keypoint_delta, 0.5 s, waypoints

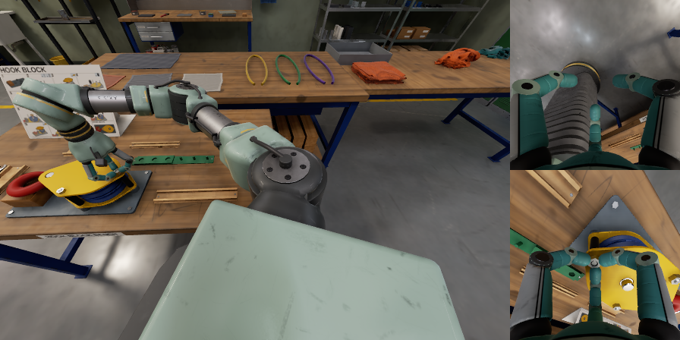R -436 423 343, 0 100 0, -97 0 -26, 14, tips 0 -16 132, 12 8 132, -12 8 132. L -491 300 -355, 0 100 0, -98 0 20, 57, tips 0 36 138, 32 -18 138, -32 -18 138. Base. Head -73 50. Camera 1354, 0 77 64, 100 0 0

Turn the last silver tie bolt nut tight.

R500501500511500498489500502t500496500i503502500m495503500 L500500500504500499496500501t500500500i500500500m499500500 B500500500 E500500
